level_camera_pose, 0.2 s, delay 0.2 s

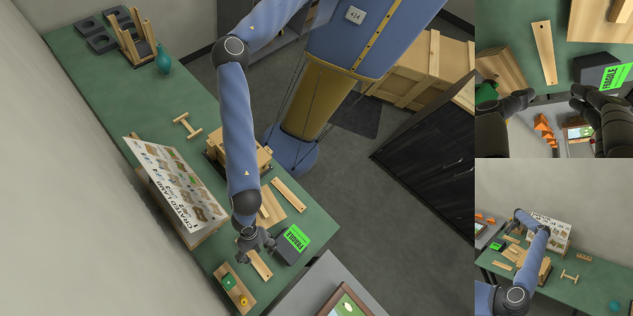R 139 897 18, 30 89 -34, 87 -11 48, 64, tips 0 -46 176, 15 40 178, -15 40 178. Base. Camera 1059, 6 90 43, 100 -6 0
R535724254530589466587489548064t500500500i500500500m500500500 B500500500

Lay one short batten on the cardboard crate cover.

R535744251529589464588490547062t500503500i500501500m500501500
